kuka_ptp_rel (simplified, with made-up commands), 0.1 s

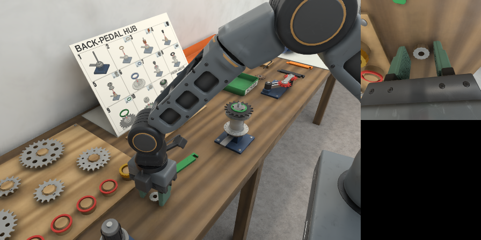R joints -21 43 97 1 40 -69, 512 174 22, 0 1 -100, -100 1 0, 42. Torso joints 512. Camera 256 519 548, 38 -71 -59, -89 -46 -2

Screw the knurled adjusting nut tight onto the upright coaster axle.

PTP_REL {A1 0.01, A2 0.17, A3 -0.08, A4 0.01, A5 -0.09, A6 -0.01}
